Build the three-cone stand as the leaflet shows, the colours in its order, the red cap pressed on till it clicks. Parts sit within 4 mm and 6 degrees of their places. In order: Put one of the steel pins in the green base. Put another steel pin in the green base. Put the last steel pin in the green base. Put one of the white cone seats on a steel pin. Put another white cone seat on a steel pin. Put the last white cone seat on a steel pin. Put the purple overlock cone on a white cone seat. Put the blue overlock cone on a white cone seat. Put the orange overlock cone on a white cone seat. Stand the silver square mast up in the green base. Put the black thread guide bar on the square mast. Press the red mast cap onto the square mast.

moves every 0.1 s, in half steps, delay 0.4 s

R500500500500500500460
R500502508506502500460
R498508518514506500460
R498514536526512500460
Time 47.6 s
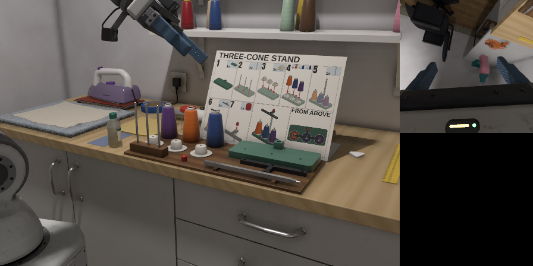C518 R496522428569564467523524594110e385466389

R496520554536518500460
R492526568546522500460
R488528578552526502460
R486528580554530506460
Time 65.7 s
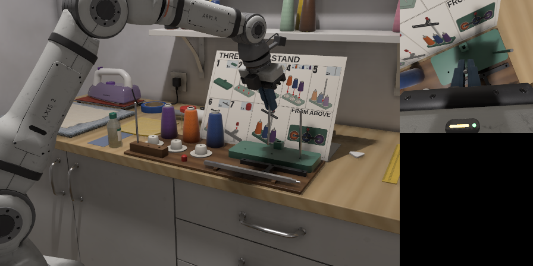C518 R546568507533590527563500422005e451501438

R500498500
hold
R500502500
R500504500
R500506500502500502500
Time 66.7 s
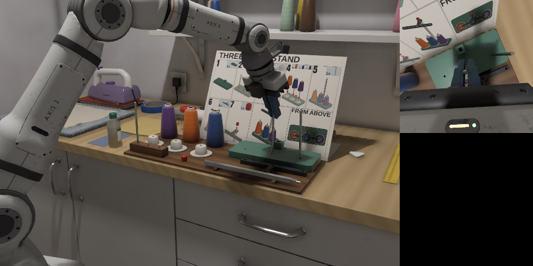C518 R548573507534590527561500421005e453502439

R500510500
R500510500
R500512500
R500510500
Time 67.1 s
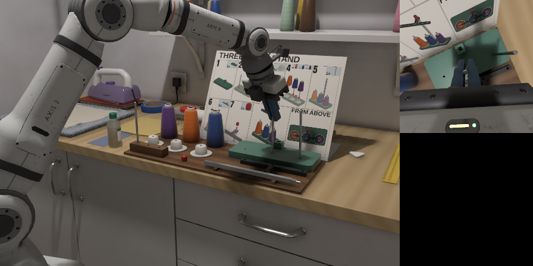C518 R548575507534590527561500421005e453502439

R500506500
hold
hold
R500502500500500500514
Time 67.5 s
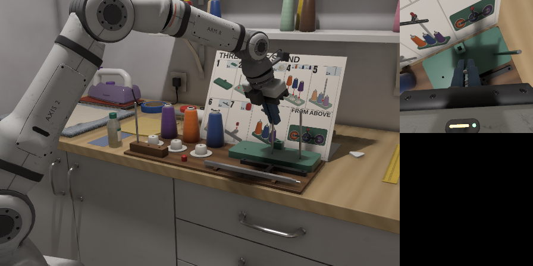C518 R548577507534590527561500421005e453503439

hold
hold
hold
R498490498
R492476494
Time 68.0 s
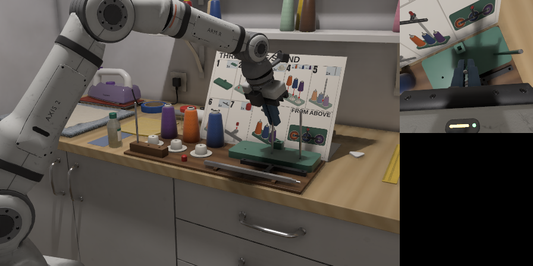C518 R548578507534590527561500421005e453503439

R476460490500498500505
R454448486500496500500
R430450490500492500500
R410460498500488500500
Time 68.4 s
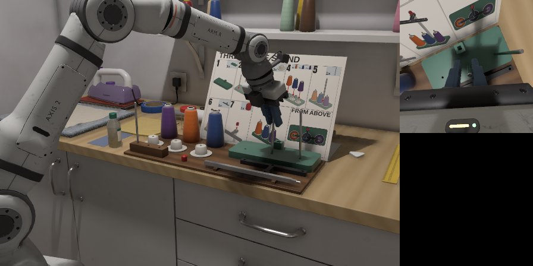C518 R548578507534590527561500421019e453503439

R396470502500484500500
R392474503500484502500
R390476503500484502500
R392480507500484502500
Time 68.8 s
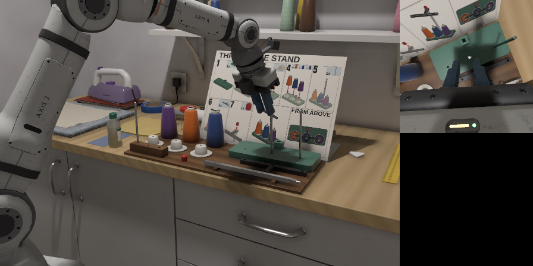C518 R539568504534590528564500423024e445497434

R390484509500482500500
R390488513500482500500
R392492519500482502500
R392498525500482502500
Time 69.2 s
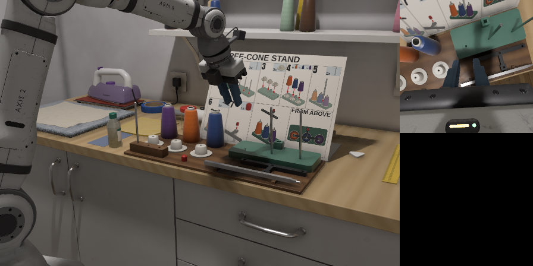C518 R517563505530590532572500431024e430490427

R394502529500480502500
R394506533500480500500
R396510538500480500500
R396514540500482502500
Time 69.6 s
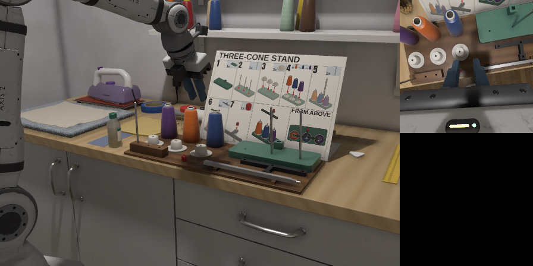C518 R494560508526590535580500440024e418486420

R402516540500482502500
R412516538500482502500
R428514532500486500500
R450510524500490500500
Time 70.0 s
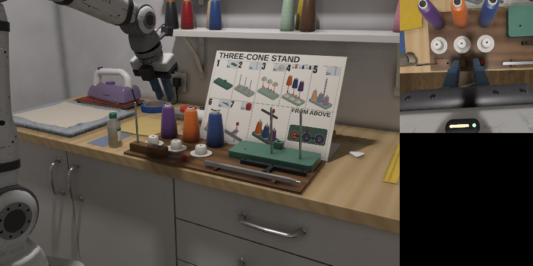C518 R475561514522590538587500451024e411485415

R470504514
R488502506
hold
hold
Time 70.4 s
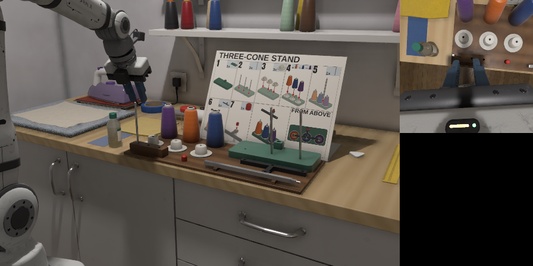C518 R453564523517590541593500463024e410485416

hold
R502514508
R506530516
R508548522
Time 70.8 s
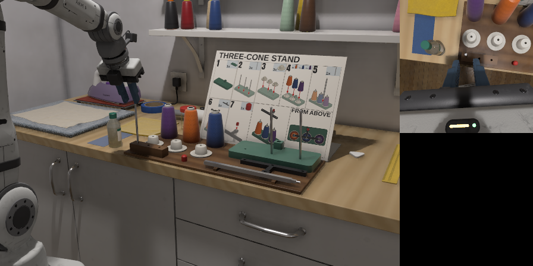C518 R449565524516590541594500465024e409485416

R508552524
R508546522
R506536518
R504520508
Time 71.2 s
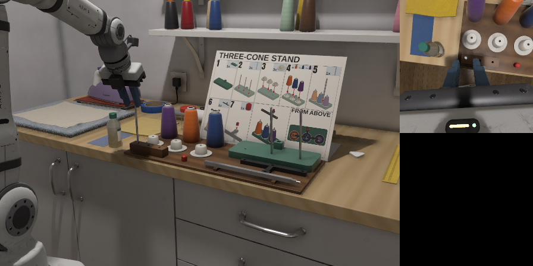C518 R450569527515590541594500465024e410485419

hold
hold
R500498500500498500476
hold
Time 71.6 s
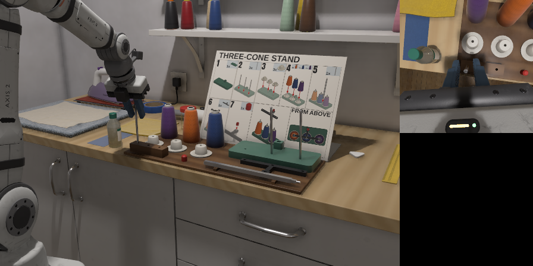C518 R451578531515590541594500465024e413487426

hold
hold
hold
hold
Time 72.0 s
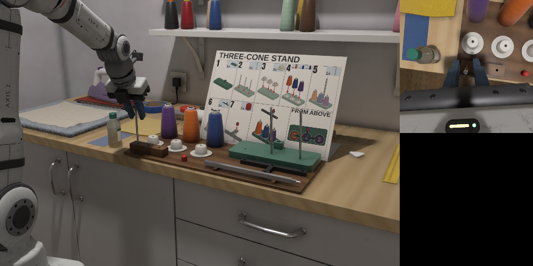C518 R452579531515590541594500466024e413487427

R500496500
R500484500
R502468498
R510452496500502500500
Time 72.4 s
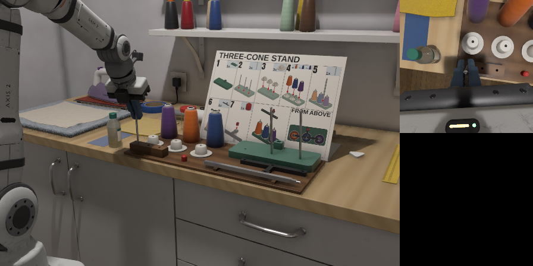C518 R452579531515590541594500466005e413487427

R524446494500506500500
R558452490500510498500
R586468486500516500500
R604484484500518500500
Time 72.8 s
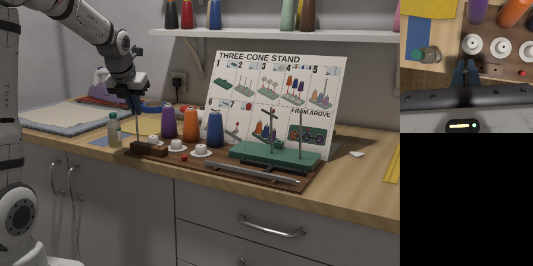C518 R452574531515590541594500466005e413487425

R608494483500520500500
R608500483500520500500
R608502483500520498500
R608504483500520498500
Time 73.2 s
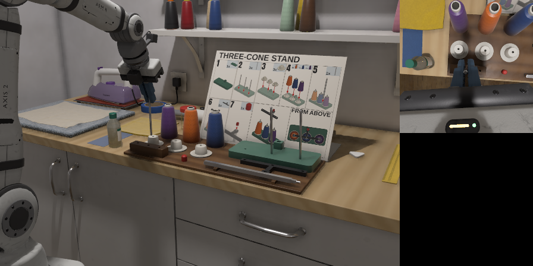C518 R465566528518590540590501457005e414487424

R606504483500520498500
R608504483500520498500
R608506483500520500500
R606506483500520500500
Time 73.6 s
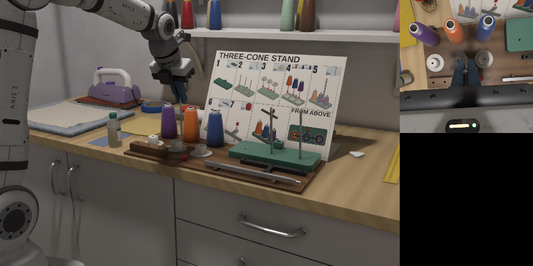C518 R488566525524590537584501445005e421488429

R604506482500518498500
R596506484500516498500
R582510484500516500500
R554518490
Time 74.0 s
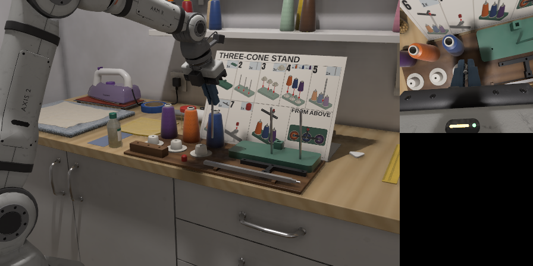C518 R511567521528590533575501434005e431492434

R526524496500504498500
R508518498
hold
hold
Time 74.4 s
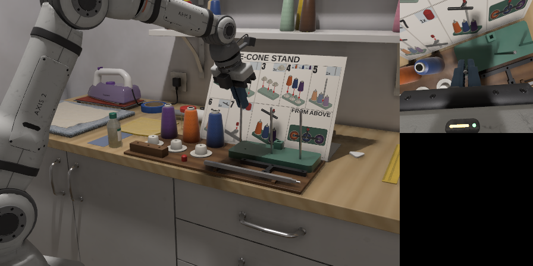C518 R528568518532590530568501426005e441497439

R498498500
hold
hold
R500500500
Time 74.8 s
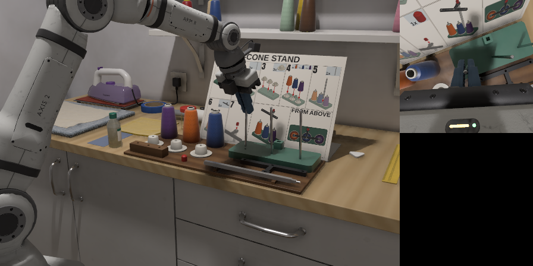C518 R531572517533590529566500425005e444498440

R500502500
R500504500
R500508500
R500510500
R500510500
R500508500
R500508500
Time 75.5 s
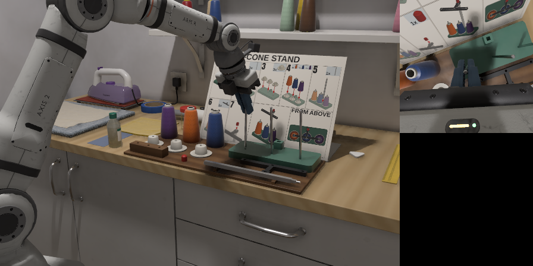C518 R531572517533590529566500425005e444498440

R500510502
R500510500
R500510500502500498500
R500510500
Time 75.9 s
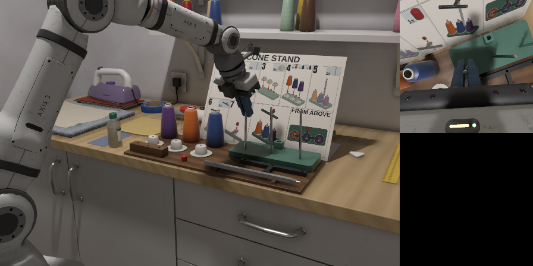C518 R531575517533590529566500425005e444498440

R500508502
R500508502
R500506502
hold
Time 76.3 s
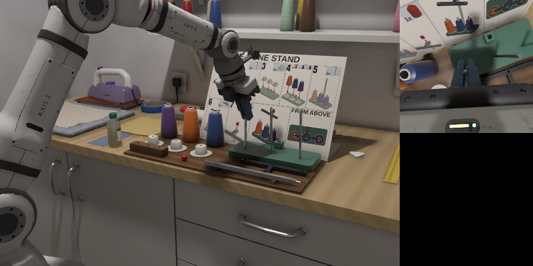C518 R531577517533590529566500425005e444499440

hold
R500500500
hold
hold
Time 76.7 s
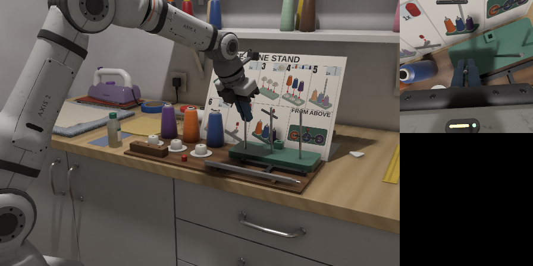C518 R531578517534590529566500425005e444499440

hold
R500500502500500500514
hold
hold
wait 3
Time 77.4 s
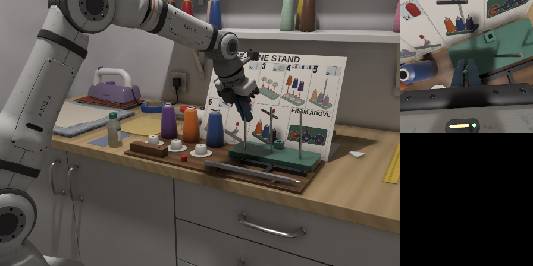C518 R531578517534590529566500425005e444499440

hold
R496490496
R490476490500500500535
R470470486502498500500
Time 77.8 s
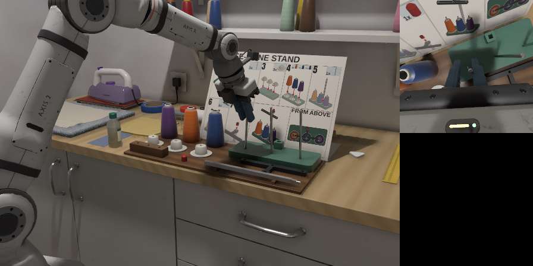C518 R531578517534590529566500425019e444499440

R446478484502496498500
R428504490504492494500
R418534496506490494500
R414556500508488494500
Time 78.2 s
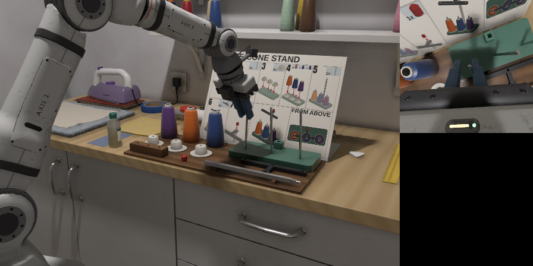C518 R530576517534589530566500425019e443498439

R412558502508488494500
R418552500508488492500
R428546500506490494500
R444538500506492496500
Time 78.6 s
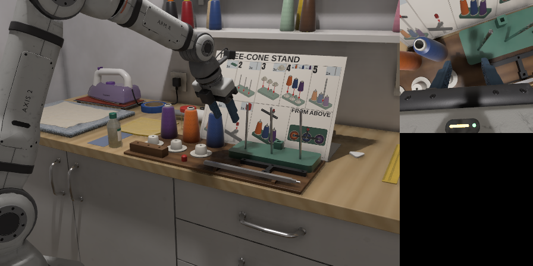C518 R514578514535587535571500429054e433492433

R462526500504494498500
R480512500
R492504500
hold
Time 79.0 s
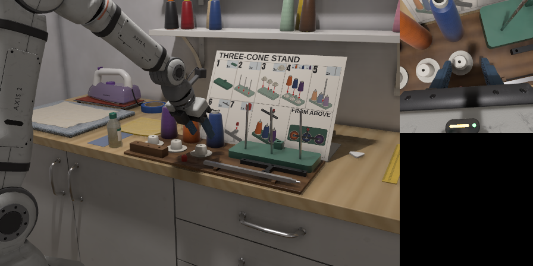C518 R498588515536583542576500435054e426489430

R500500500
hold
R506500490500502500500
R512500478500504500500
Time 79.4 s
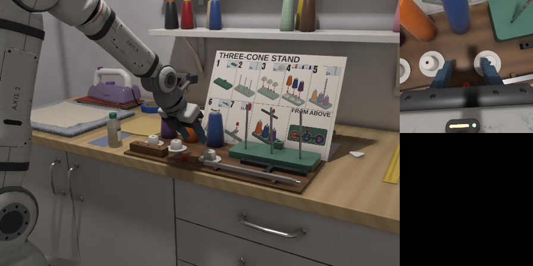C518 R494591515536582544577500437054e424489429

R518500464500508500500
R522498454500510500500
R520498456500510498500
R516500464500508498500
R510502480
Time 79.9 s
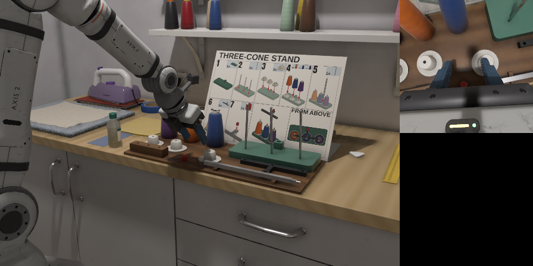C518 R494591513536582544577500436054e424489428

hold
hold
hold
R504510506
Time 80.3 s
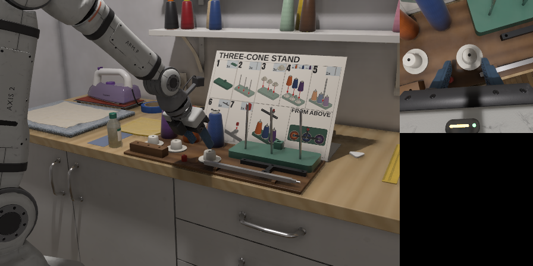C518 R498591505539582542572500431054e423488425

R510522512
R518534520500500502500
R520540522
R516536518
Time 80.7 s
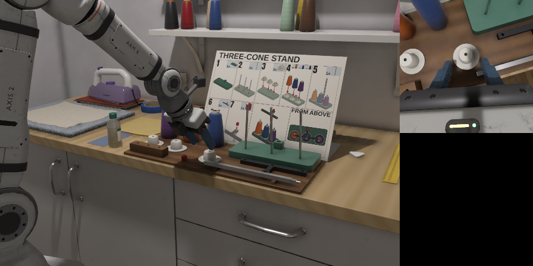C518 R499591503540582541572500430054e423488425

R512526512
R506512506
hold
hold
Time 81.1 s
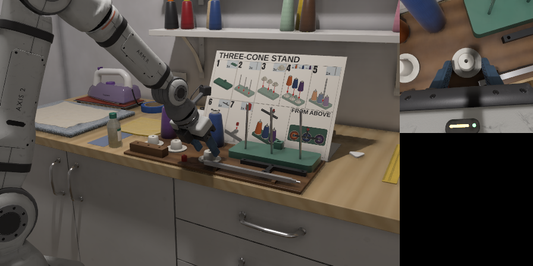C518 R503598507539582541572500430054e429490430

R500498500500500500460
R500500500500500500460
R500500500500500500460
R500500500500500500460
R500500500500500500460
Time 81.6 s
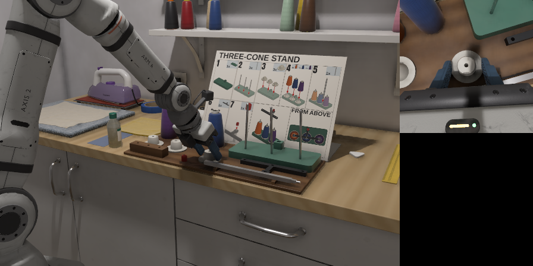C518 R504601508539582541572500430054e432492433

hold
R500496500
R502484498
R506466496
